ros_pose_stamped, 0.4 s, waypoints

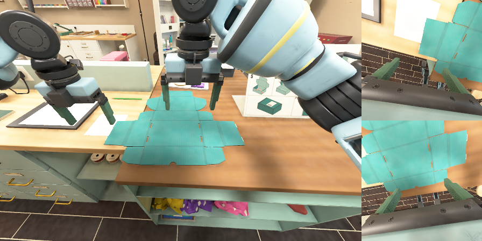R 498 -25 1033, 0 0 -100, 0 -100 0, 110. L 495 266 980, 0 -1 -100, 0 -100 1, 110. Base. Head 0 42. Camera 227 0 1220, 74 0 -67, 0 -100 0
right_pose: {position: {x: 0.4980, y: -0.0252, z: 1.0329}, orientation: {x: -1.000, y: 0.000, z: 0.000, w: 0.000}}
right_gripper: {position: 0.1100}
left_pose: {position: {x: 0.4947, y: 0.2665, z: 0.9801}, orientation: {x: 1.000, y: 0.002, z: -0.002, w: 0.005}}
left_gripper: {position: 0.1100}
base: {forward: 0.0000, left: 0.0000, turn_left: 0.000}
head: {pan: 0.000, tilt: 0.734}

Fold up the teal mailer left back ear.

right_pose: {position: {x: 0.4985, y: -0.0252, z: 1.0327}, orientation: {x: -1.000, y: -0.002, z: 0.000, w: 0.000}}
left_pose: {position: {x: 0.4947, y: 0.2662, z: 0.9811}, orientation: {x: 1.000, y: 0.003, z: -0.003, w: 0.001}}
head: {pan: 0.002, tilt: 0.734}
